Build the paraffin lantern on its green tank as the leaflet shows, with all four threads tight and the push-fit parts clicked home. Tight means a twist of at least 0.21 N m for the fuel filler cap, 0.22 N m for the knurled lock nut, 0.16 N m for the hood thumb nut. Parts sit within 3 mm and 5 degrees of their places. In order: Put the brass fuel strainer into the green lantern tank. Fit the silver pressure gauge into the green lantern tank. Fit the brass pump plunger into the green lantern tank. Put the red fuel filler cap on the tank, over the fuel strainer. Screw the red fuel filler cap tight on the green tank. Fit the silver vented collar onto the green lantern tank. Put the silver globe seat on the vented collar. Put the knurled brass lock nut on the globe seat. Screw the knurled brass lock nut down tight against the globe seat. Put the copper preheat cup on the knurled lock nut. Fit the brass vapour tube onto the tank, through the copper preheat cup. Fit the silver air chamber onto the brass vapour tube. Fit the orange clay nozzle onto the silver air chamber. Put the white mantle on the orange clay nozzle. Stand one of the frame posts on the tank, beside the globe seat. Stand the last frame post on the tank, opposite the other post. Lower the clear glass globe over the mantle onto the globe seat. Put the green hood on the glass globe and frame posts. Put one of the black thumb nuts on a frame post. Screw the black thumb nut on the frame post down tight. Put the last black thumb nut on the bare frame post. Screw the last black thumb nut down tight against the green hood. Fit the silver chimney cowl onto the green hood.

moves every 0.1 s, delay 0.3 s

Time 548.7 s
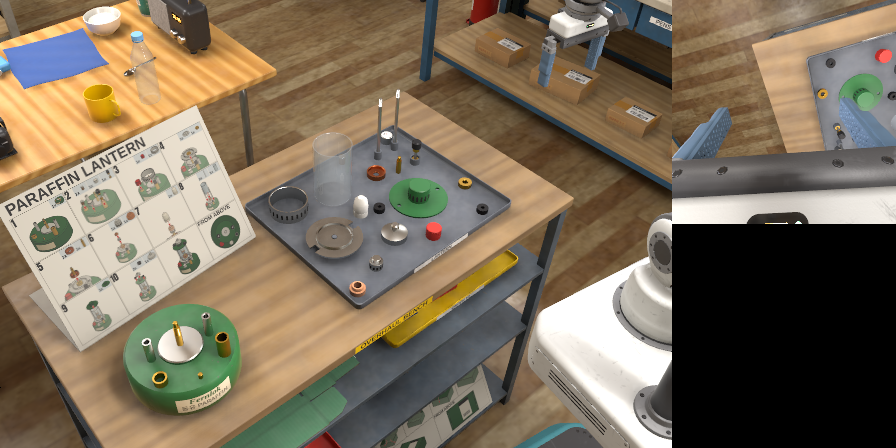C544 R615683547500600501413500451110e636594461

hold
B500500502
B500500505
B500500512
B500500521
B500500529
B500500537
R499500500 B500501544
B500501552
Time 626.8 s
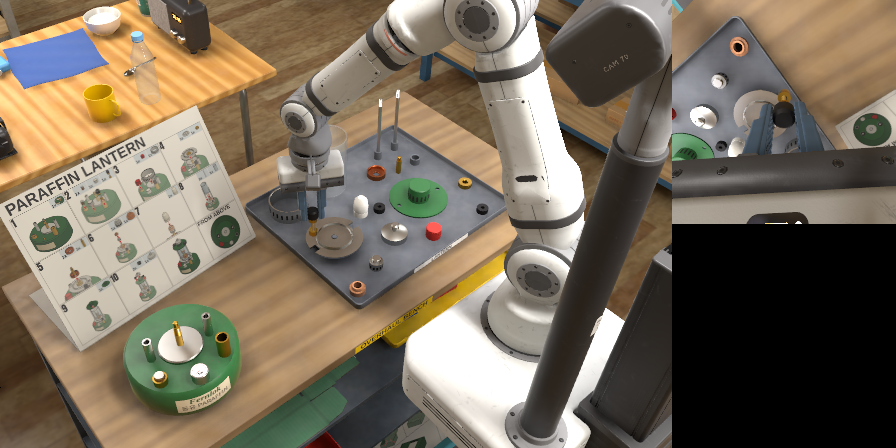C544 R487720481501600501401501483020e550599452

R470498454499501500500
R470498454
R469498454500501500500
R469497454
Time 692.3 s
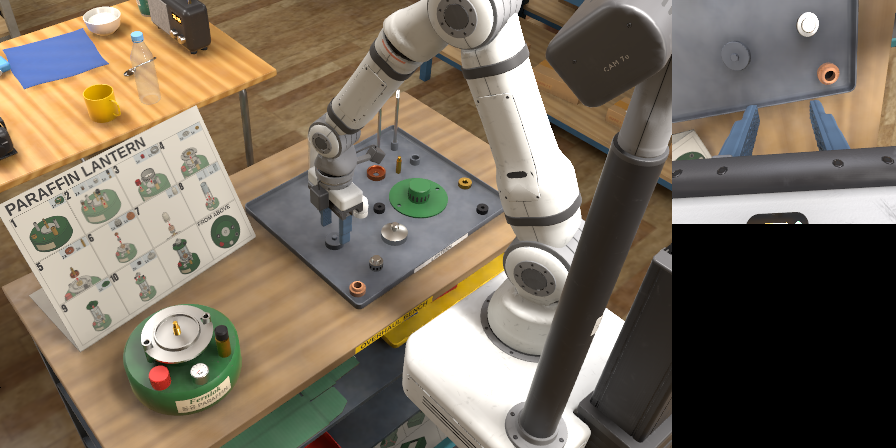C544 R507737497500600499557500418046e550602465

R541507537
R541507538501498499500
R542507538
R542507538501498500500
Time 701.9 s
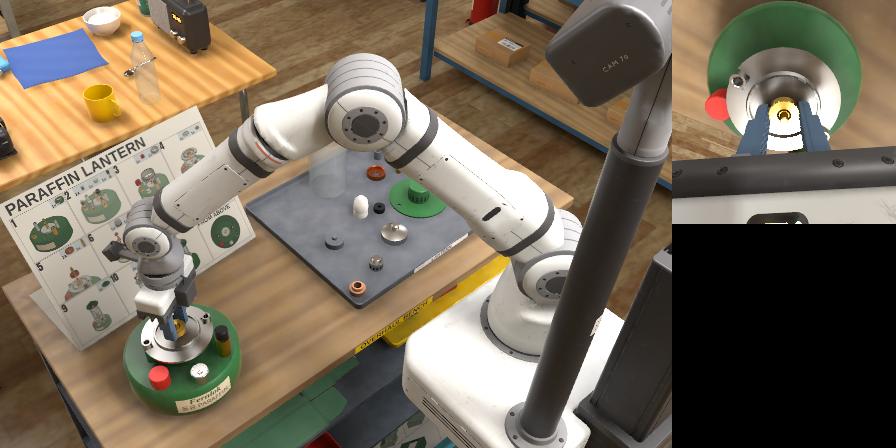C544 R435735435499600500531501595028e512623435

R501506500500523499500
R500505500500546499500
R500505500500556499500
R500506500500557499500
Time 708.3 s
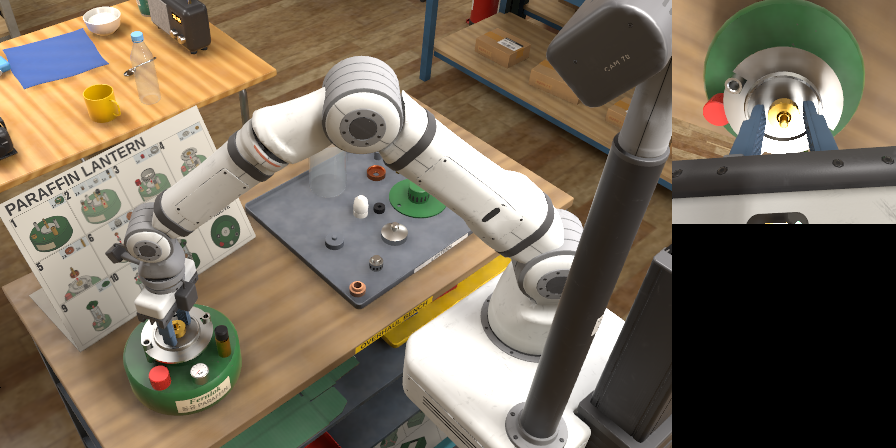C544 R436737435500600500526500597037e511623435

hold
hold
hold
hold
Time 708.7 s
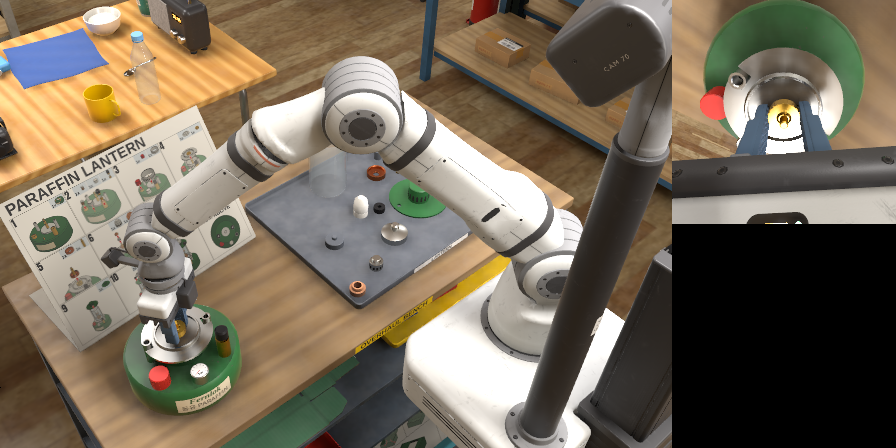C544 R436737435500600500524500597029e511624435

hold
R500501500500524500500
R500501500500547500500
R500501500500557500500
R500501500500558500500
R500501500500558500500
R500501500500558499500
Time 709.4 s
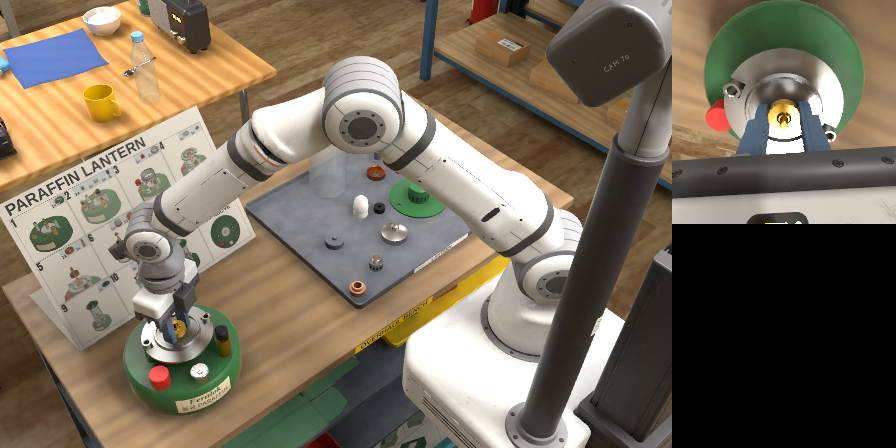C544 R435737435500600500569500573029e511623435

R500501500500558499500
R500501500500558499500
R500501500500558499500
R500501500500558499500
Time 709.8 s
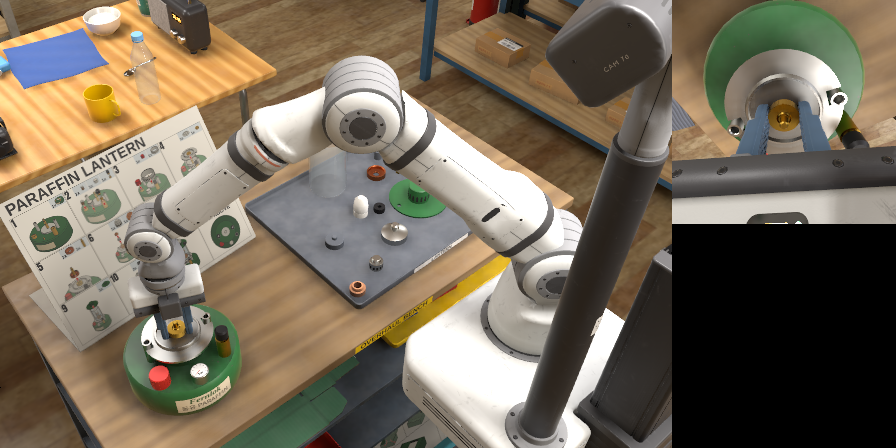C544 R435737435499600500600501509029e511623435

R500501500500558499500
R501501500500557499500
R501501500500557499500
R501501500500557500500
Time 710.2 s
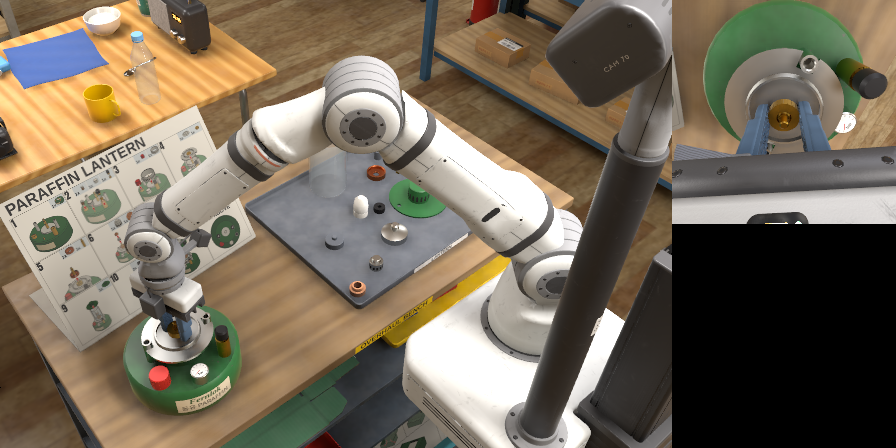C544 R435737435499600500566500425028e511623435

R501501500500558500500
R500501500500558499500
R500501500500557499500
R500501500500557500500
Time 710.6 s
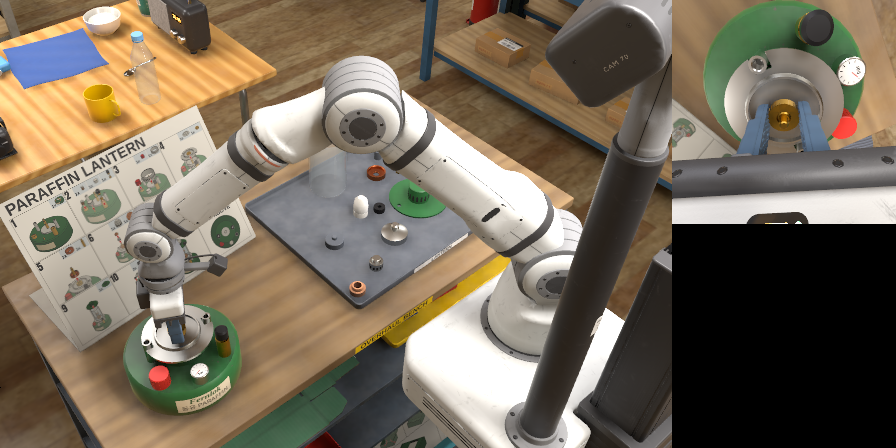C544 R435737435499600500489500401027e511623435

R500502500500558500500
R500502500500555500500
R500502500500542500500
R500502500500528500500
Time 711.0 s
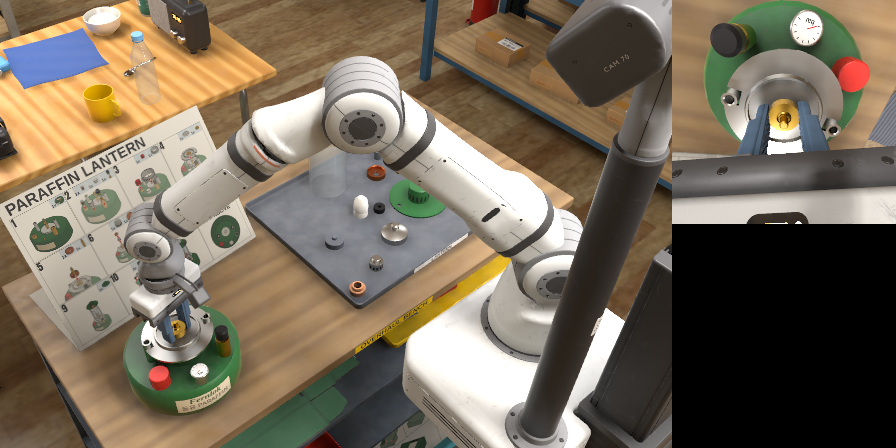C544 R435737435499600500426500433027e511623435

R500502500500521500500
R500502500500520499500
R500502500500519499500
R500502500500519499500
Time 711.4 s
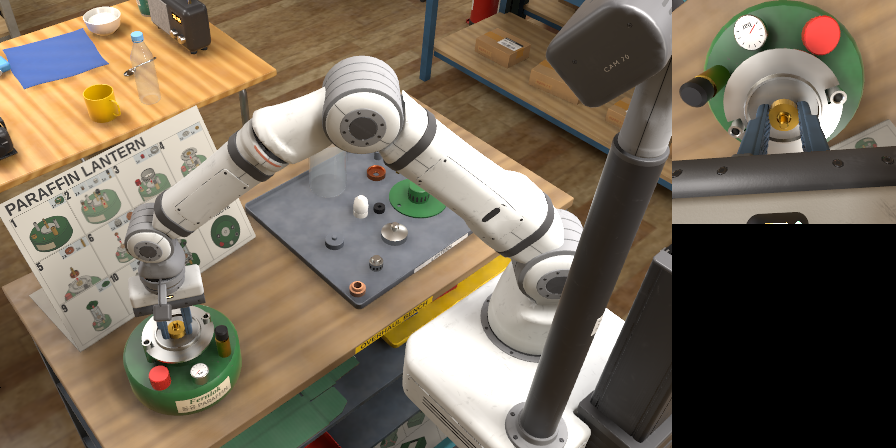C544 R435737435499600500402499481027e511623435

R500502500500519500500
R500502500500520500500
R500502500500519499500
R500502500500519499500
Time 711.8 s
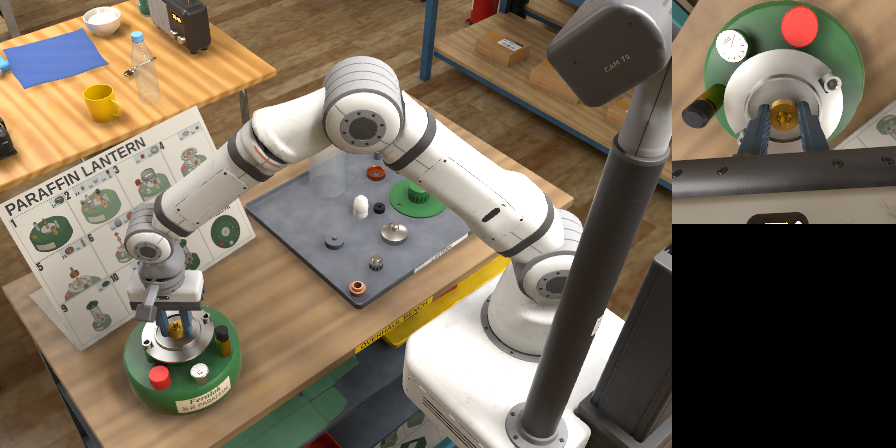C544 R435737435499600500401499512027e511623435

R500502500500520499500
R500502500500520500500
R501502500500519500500
R501502500500519499500
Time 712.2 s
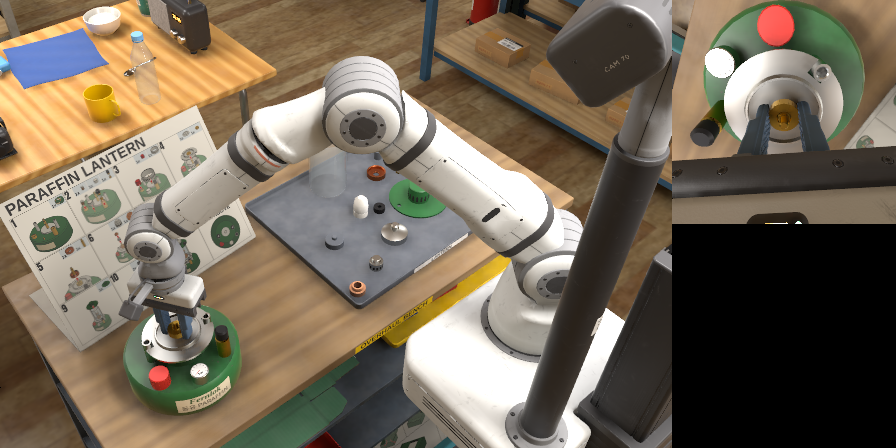C544 R435737435499600500407499536027e511623435

R501502500499519499500
R500500500500495500500
hold
hold
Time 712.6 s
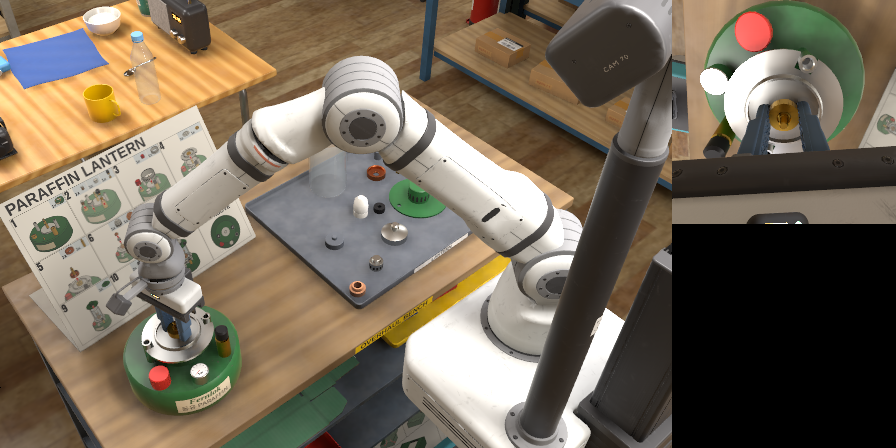C544 R435737435499600500420499559027e511623435

hold
hold
R500500500500507500500
R500500500500513500500
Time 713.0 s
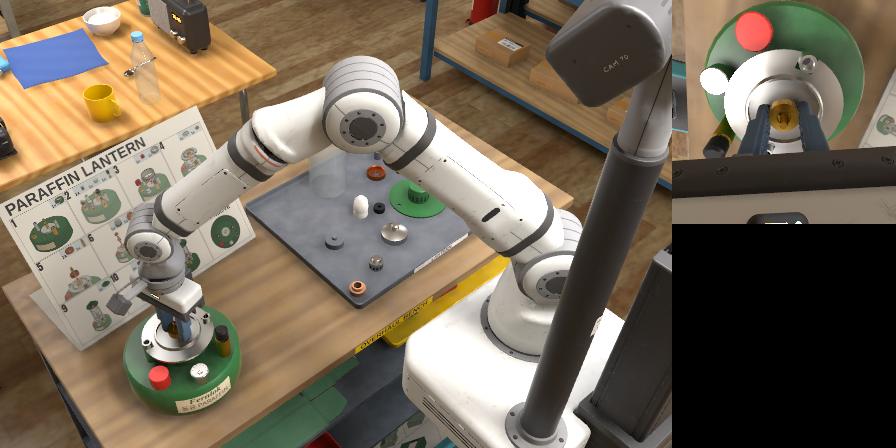C544 R435737435499600500415499553027e511623435

R500500500500511500500
hold
hold
R500500500500507500500
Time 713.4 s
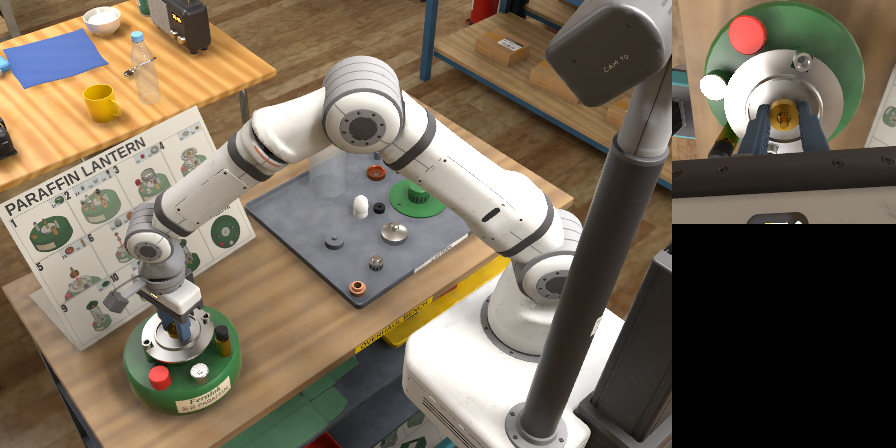C544 R435737435499600500423499564027e511623435

R500500500500513500500
R500500500500511500500
hold
hold
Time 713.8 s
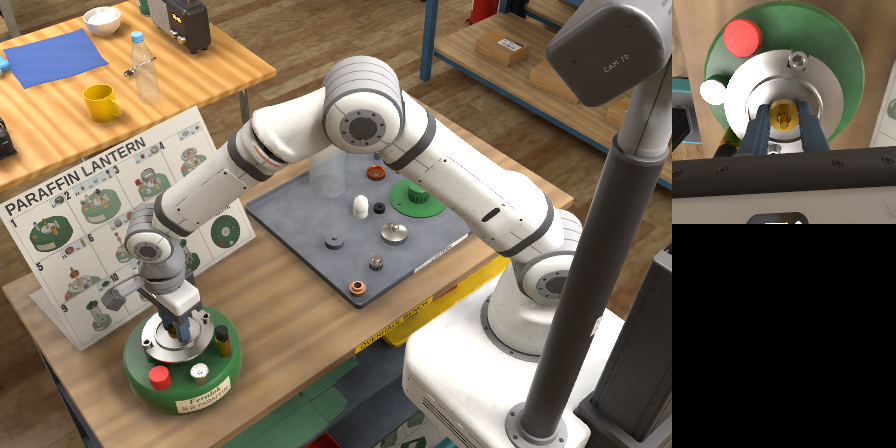C544 R435737435499600500429499570027e511623435

R500500500500507500500
R500500500500513500500
R500500500500511500500
hold
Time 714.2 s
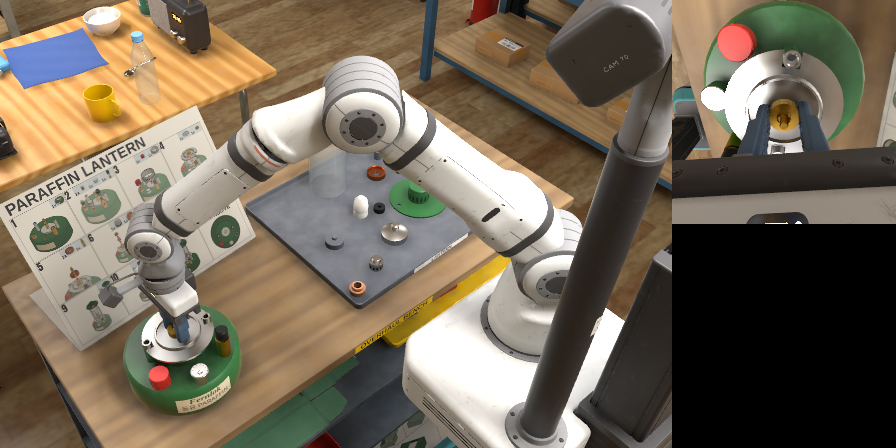C544 R435737435499600500437499577027e511623435

hold
R500500500500507500500
R500500500500513500500
R500500500500511500500
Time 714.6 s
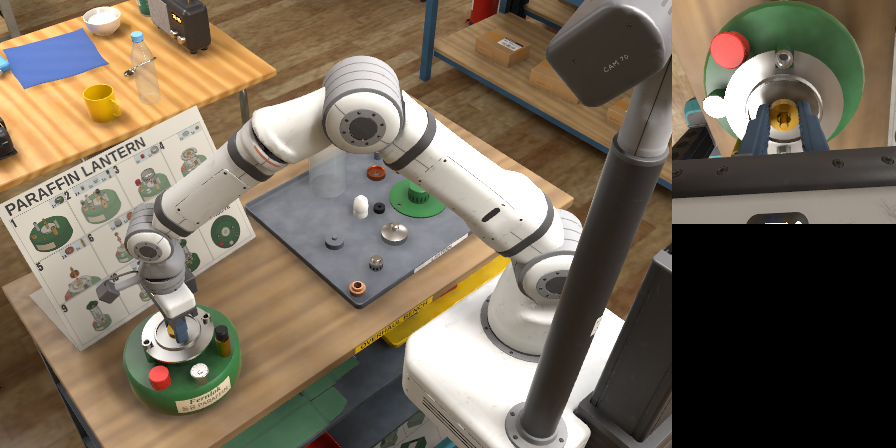C544 R435737435499600500443499582027e511623435

hold
hold
R500500500500507500500
R500500500500513500500
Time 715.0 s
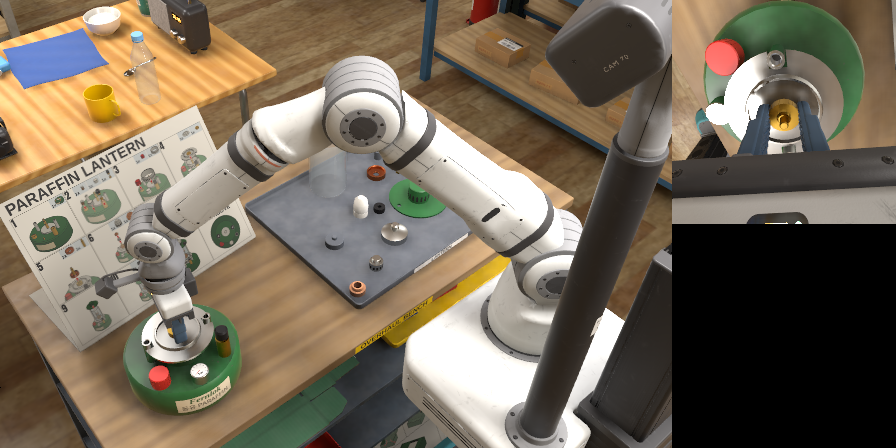C544 R435737435499600500453499588027e511623435

R500500500500510500500
hold
hold
R500500500500508500500
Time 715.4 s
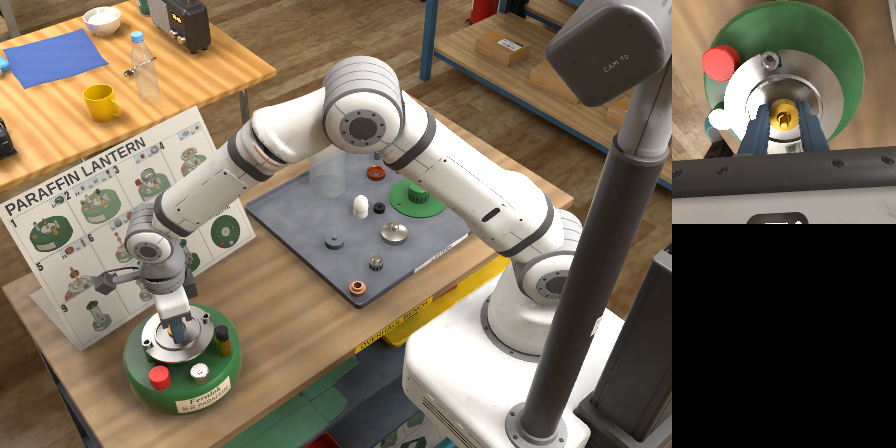C544 R435737435499600500464500593027e511623435

R500500500500513500510
R500500500500510500500
hold
hold
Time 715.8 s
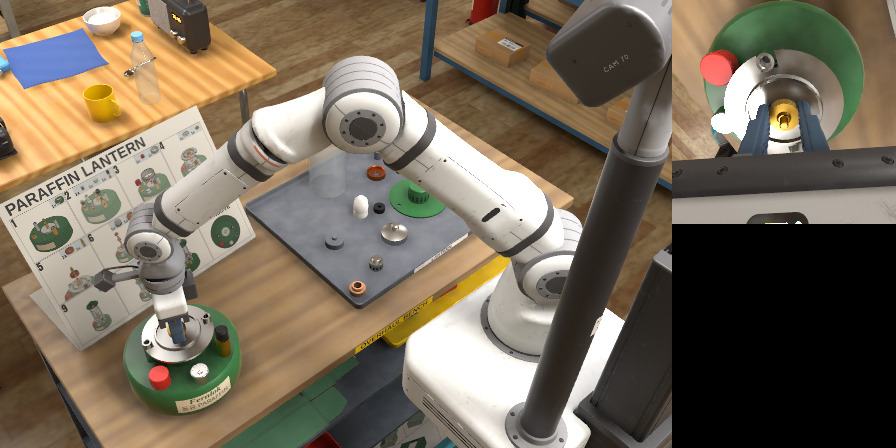C544 R435737435499600500475500597027e511623435

R500500500500496500500
R500500500500477500500
R500500500500456500500
R500500500500445500500
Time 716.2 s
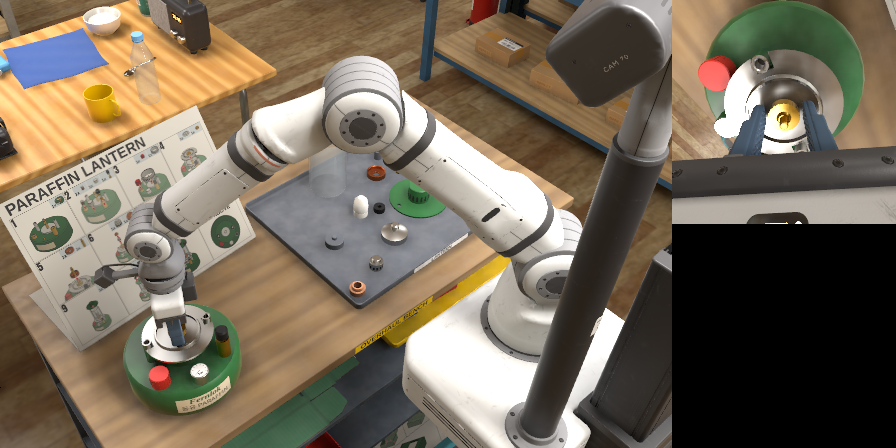C544 R435737435499600500471500596037e511623435

R500500500500443500500
R501500500500443500500
R501500500500443500500
R500500500500443500500
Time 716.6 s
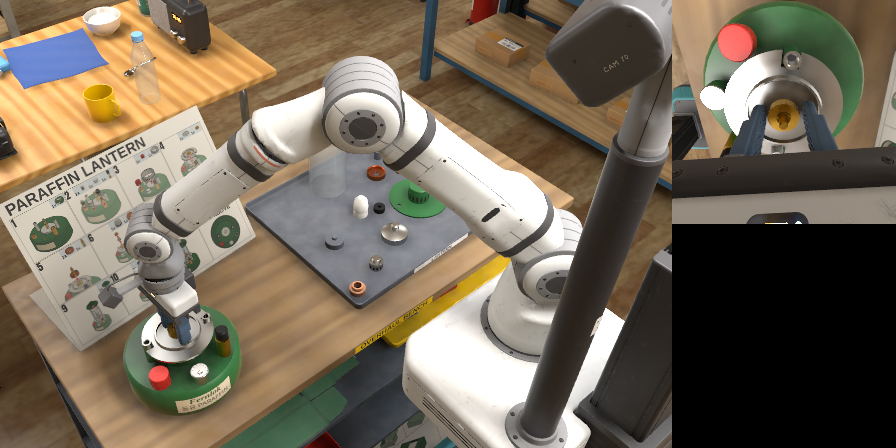C544 R435737435499600500418499557037e511623435

R499500500500443500500
R500500500500443500500
R500500500500443500500
R500500500500443500500
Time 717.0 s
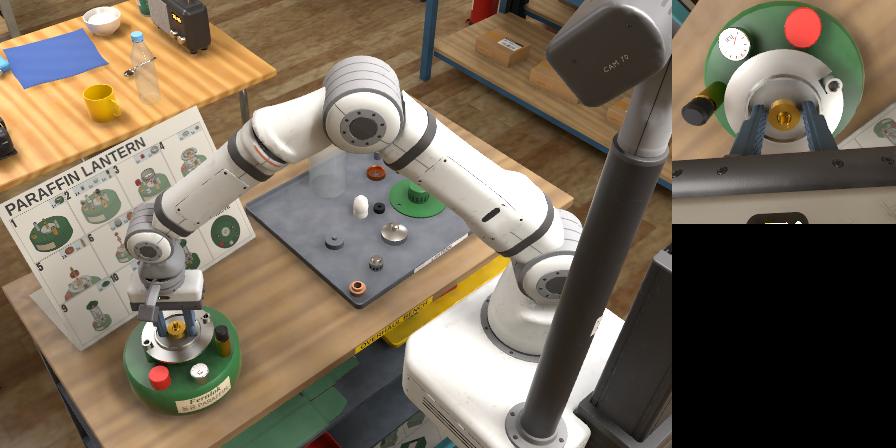C544 R435737435499600500402499478037e511623435

R500500500500443500500
R500500500500442500500
R500500500500442500500
R500500500500443500500
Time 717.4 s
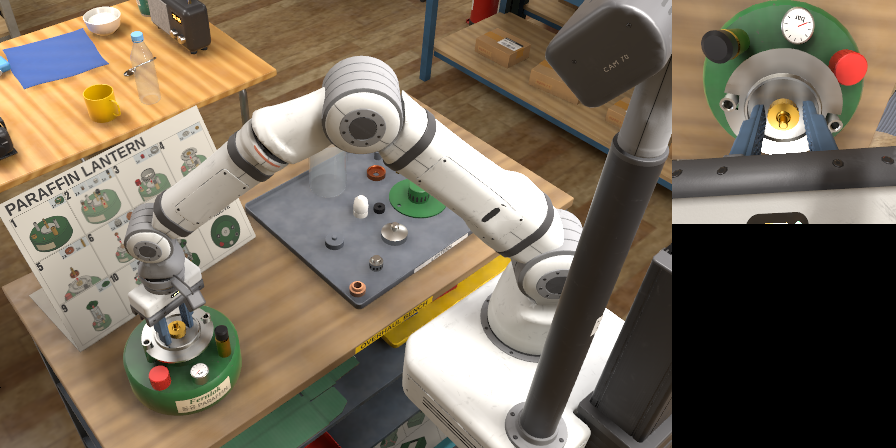C544 R435737435499600500450500413037e511623435

R500500500500443500500
R500500500500443500500
R500500500500443500500
R500500500500443500500
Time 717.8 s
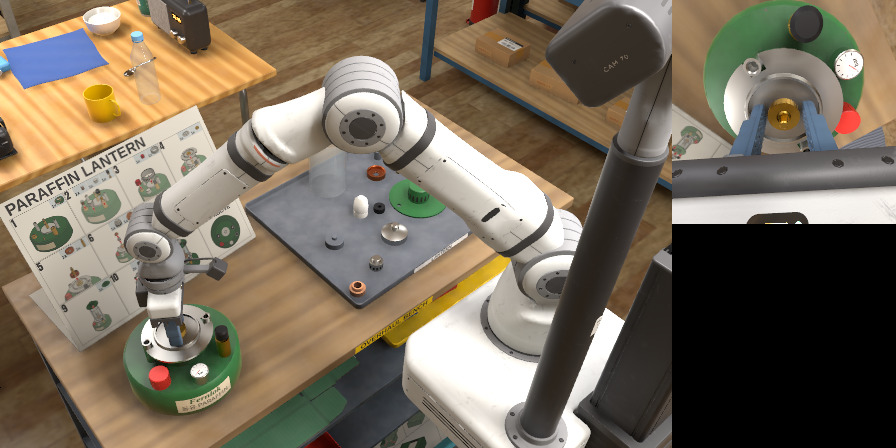C544 R435737435499600500540500409037e511623435

R500500500500443500500
R500500500500443500500
R500500500500443500500
R501500500500442500500
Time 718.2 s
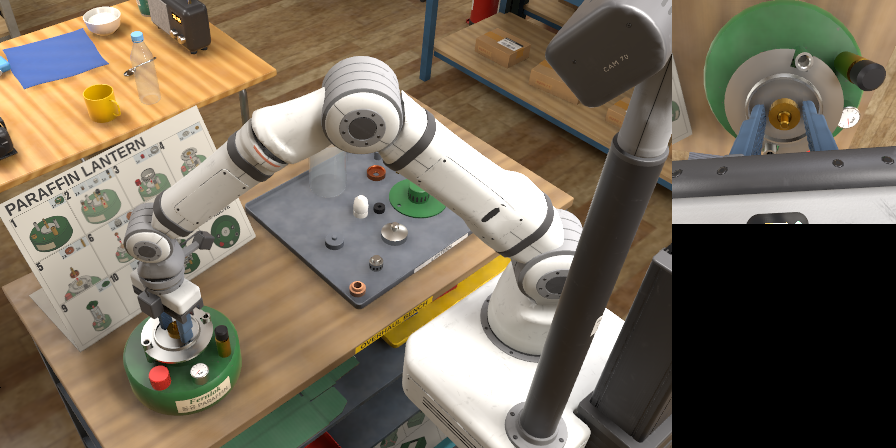C544 R435737435499600500591501458037e511623435

R501500500500442500500
R500500499500443500500
R500500499500443500500
R500500500500443500500
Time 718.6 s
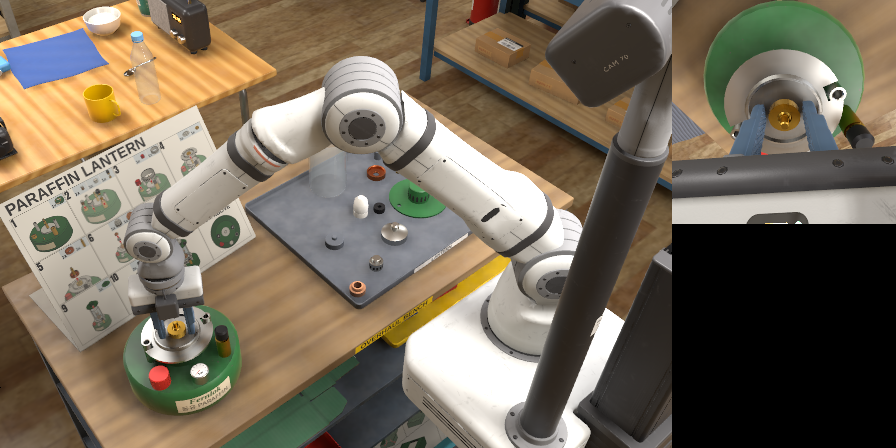C544 R436737435500600500592500539037e511623435

R500500500500447500500
R500500500500466500500
R500500500500486500500
hold
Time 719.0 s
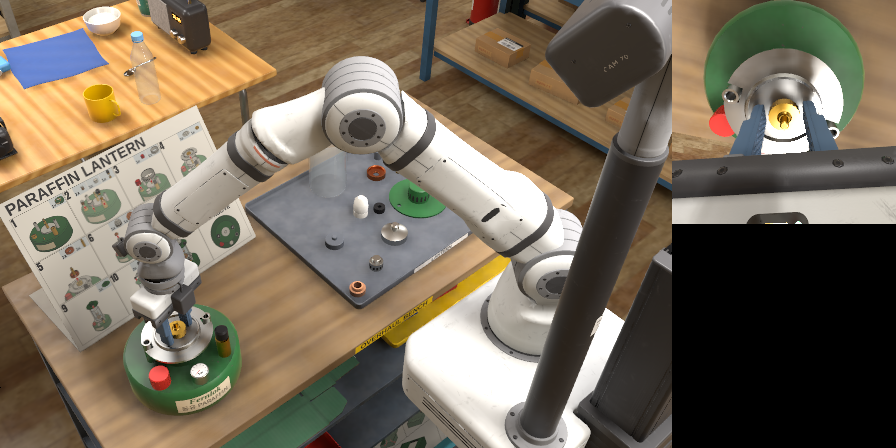C544 R435737435499600500529500596037e511623435

R501500500500500500463
hold
hold
hold
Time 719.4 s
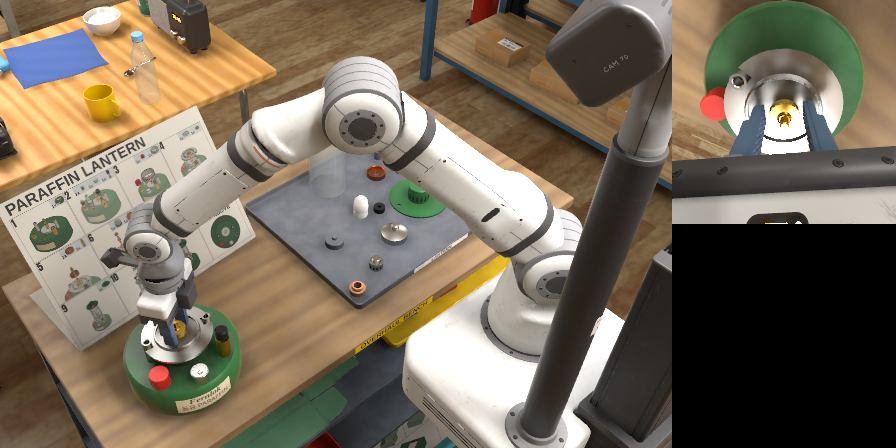C544 R435737435499600500524500597037e511623435

hold
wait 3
R500500500500523500500
R500500500500546500500
R500500500500557500500
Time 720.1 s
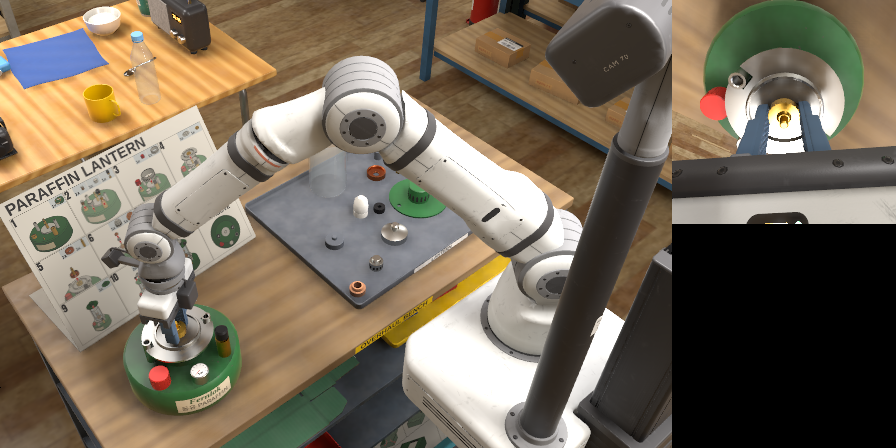C544 R436737435499600500524500597029e511623435

R500500500500557500500
R500500500500557500500
R500500500500557500500
R500500500500557500500
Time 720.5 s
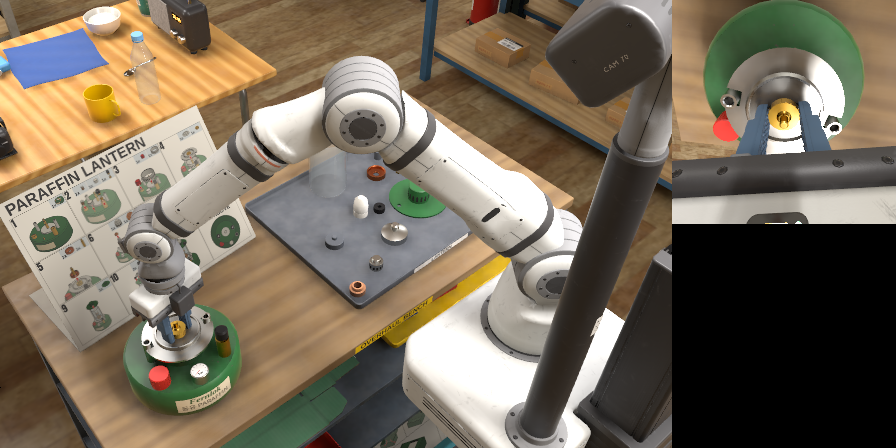C544 R436737435499600500577500564029e511623435

R500500500500558500500
R500500500500558500500
R500500500500557500500
R500500500500557500500
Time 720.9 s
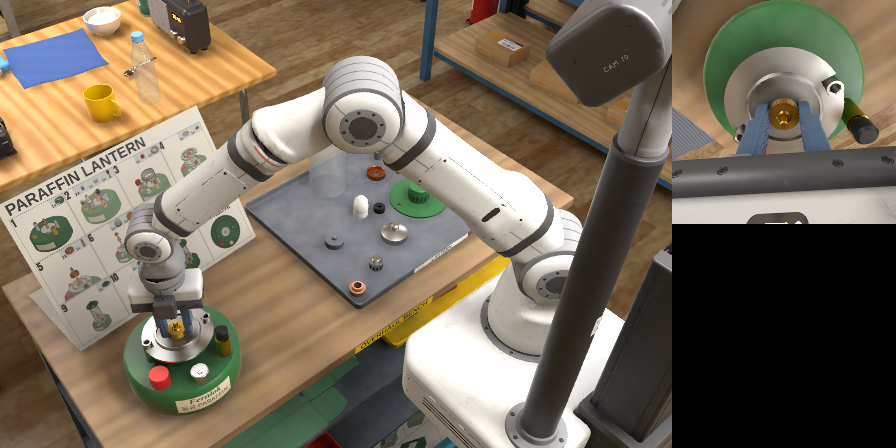C544 R435737435499600500599501488029e511623435

R500500500500557500500
R500501500500557500500
R500501500500557500500
R500501500500557500500
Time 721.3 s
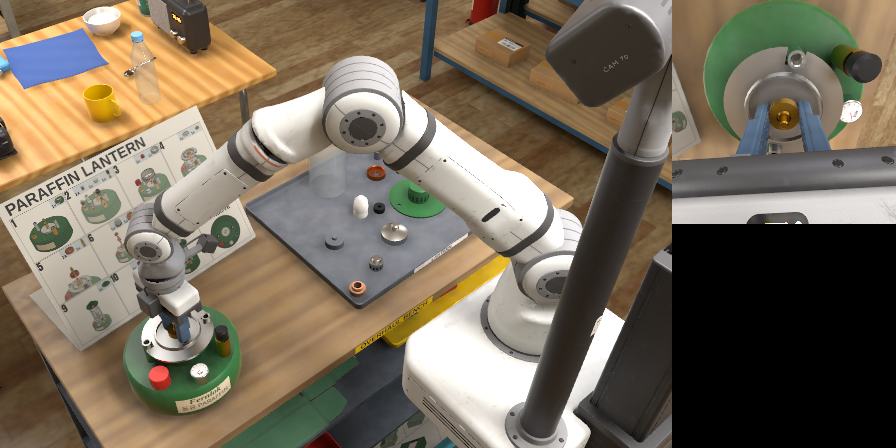C544 R435737435499600500549501413029e511623435

R500501500500558500500
R500501500500558500500
R500501500500557500500
R500501500500557500500
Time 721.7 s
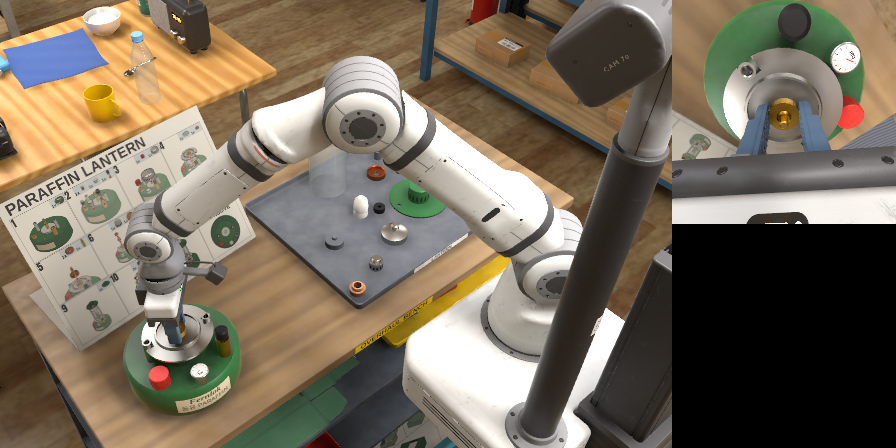C544 R435737435499600500469500405028e511623435

R500501500500557500500
R500501500500557500500
R500501500500557500500
R500501500500557500500
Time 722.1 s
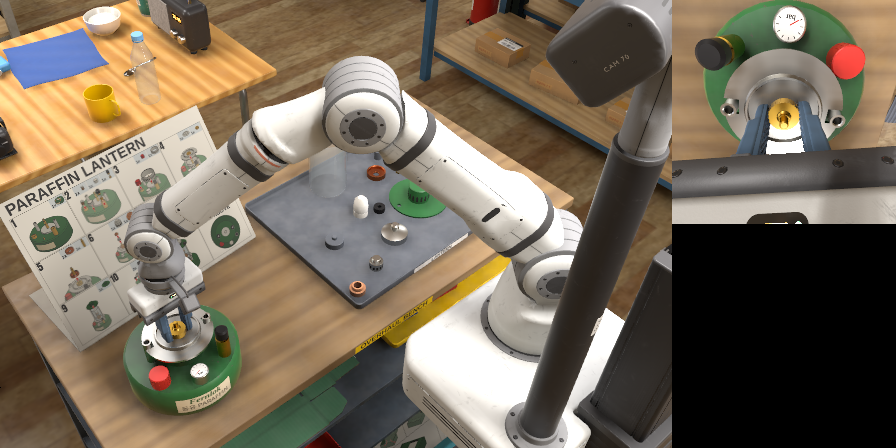C544 R435737435499600500409499458028e511623435

R500501500500557500500
R500501500500558500500
R500501500500558500500
R500501500500557500500
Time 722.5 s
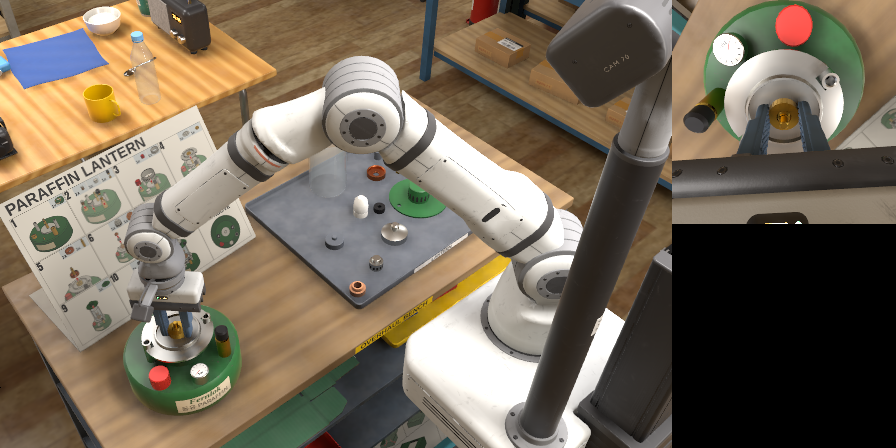C544 R435737435499600500408499538027e511623435

R500501500500553500510
R500501500500534500500
R500501500500514500500
hold
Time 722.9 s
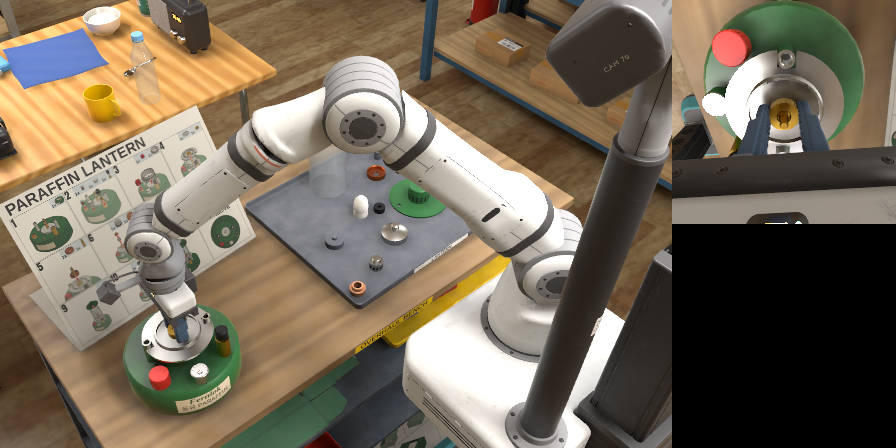C544 R435737435499600500464500593027e511623435

R500501500500496500500
R500501500500477500500
R500501500500458500500
R500501500500448500500
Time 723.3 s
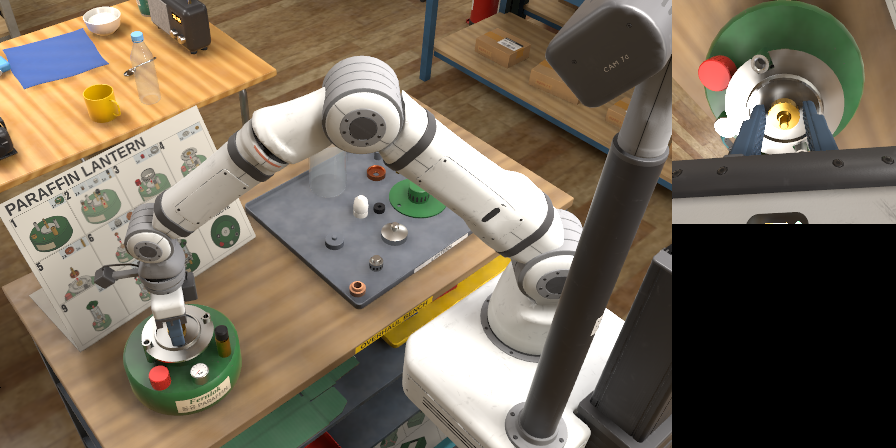C544 R435737435499600500476500597037e511623435

R500502500500445500500
R500501500500445500500
R500502500500445500500
R500502500500445500500
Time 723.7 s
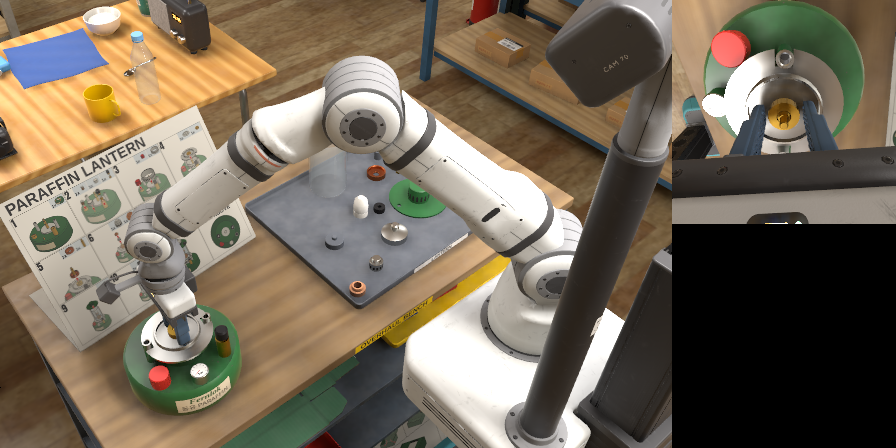C544 R435737435499600500426499567037e511623435

R500502501500445500500
R499502501500446500500
R500501500500446500500
R500501500500445500500
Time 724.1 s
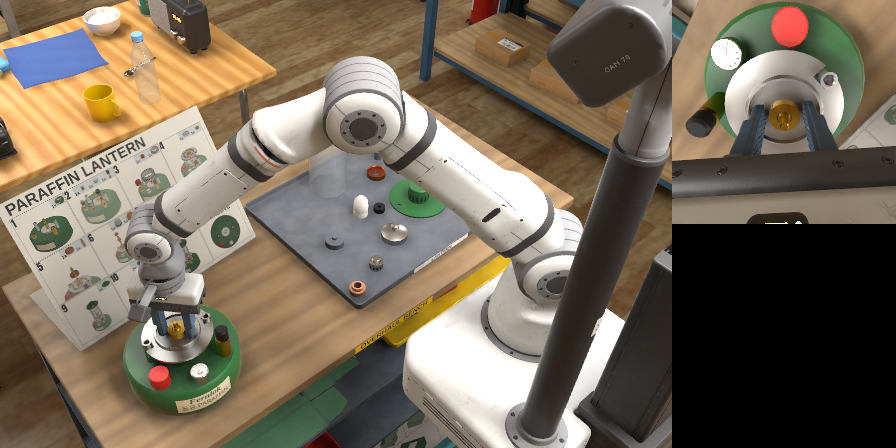C544 R436737435499600500401499484037e511623435

R499501501500445500500
R499502500500445500500
R500501500500445500500
R500501500500445500500
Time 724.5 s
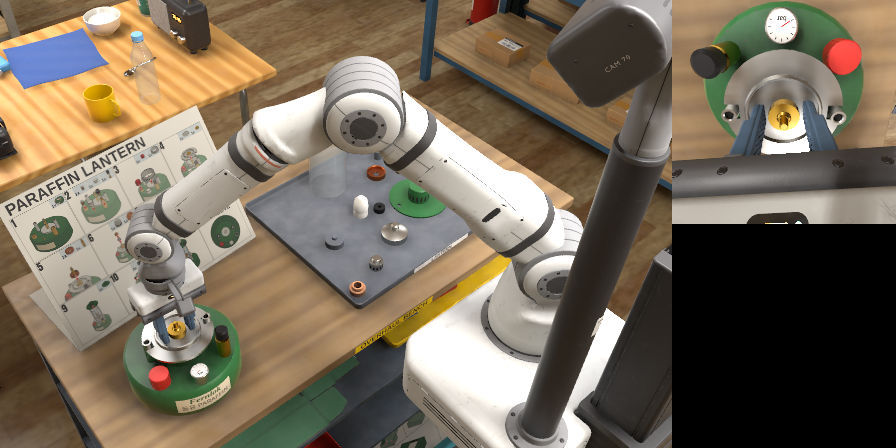C544 R436737435499600500434500425037e511623435

R500502500500445500500
R500501500500445500500
R500502500500445500500
R500502500500445500500
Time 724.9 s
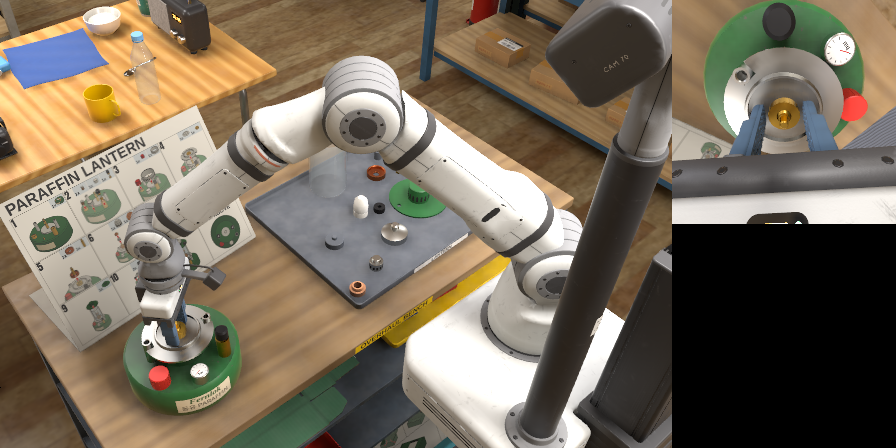C544 R435737435499600500516500401037e511623435

R499502499500449500463
R500501500500467500500
hold
R500501500
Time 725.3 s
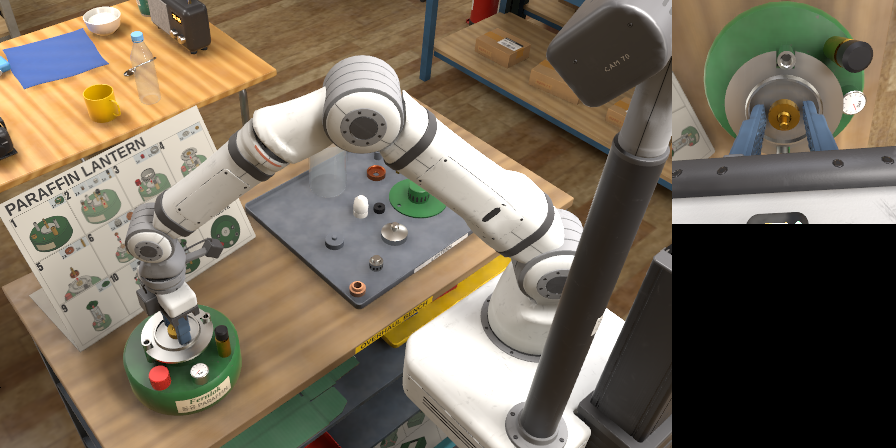C544 R436737435500600500575501434037e511623435

hold
hold
hold
hold
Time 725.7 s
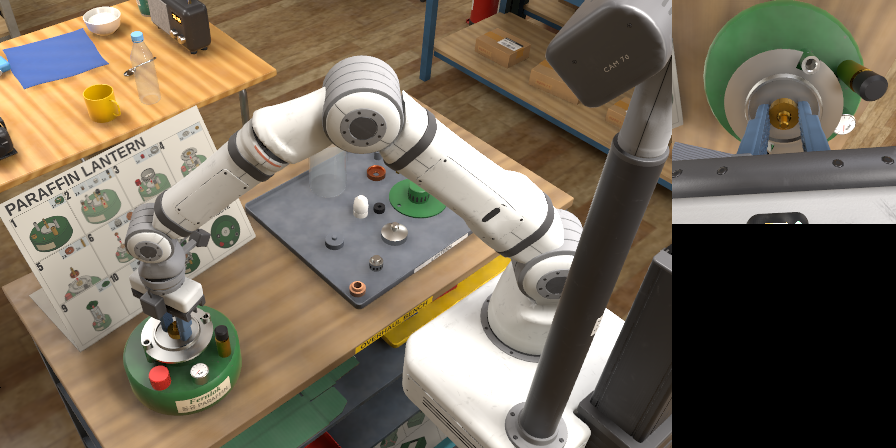C544 R435737435499600500587501450027e511623435

R500502500500520500500
R500502500500540500500
R500502500500550500500
R500502500500551500500
R500502500500551500500
R500502500500551500500
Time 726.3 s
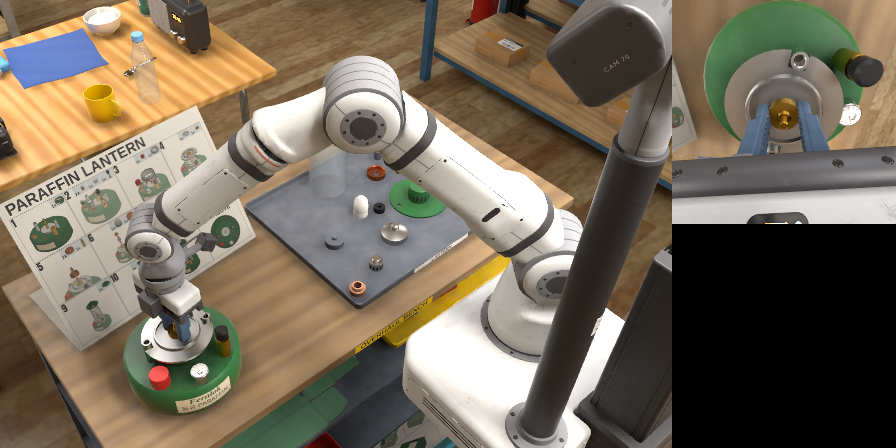C544 R435737435499600500557501418027e511623435

R500502500500551500500
R500502500500551500500
R499502500500551500500
R499502500500548500500
